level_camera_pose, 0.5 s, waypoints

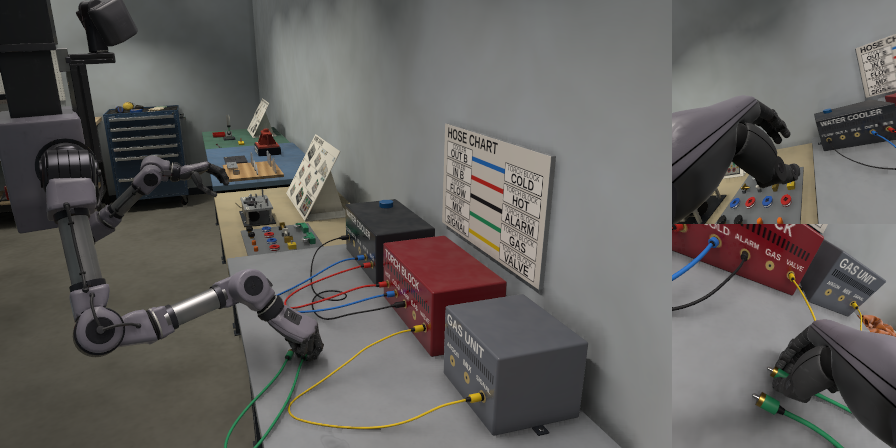R -97 707 1144, 5 99 15, 98 -2 -19, 10, tips 15 34 124, 22 60 125, 5 59 125, -11 40 61, -27 37 56. L -405 466 1796, 68 74 -4, -66 58 -48, 41, tips 15 -19 124, 23 -75 125, 5 -74 125, -13 -75 122, -34 -75 109. Base. Camera 726, -1 32 95, 100 3 0
R476677536505599515598498481010t500500500i500500500m500500500r500500500l500500500 L399617699568574496434558452041t500500500i500500500m500500500r500500500l500500500 B500500500

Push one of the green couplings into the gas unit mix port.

R476659536505599515598498481000t502515495i499491497m500493497r500501495l500501497 L399617699568573496434558452041t501500500i500501500
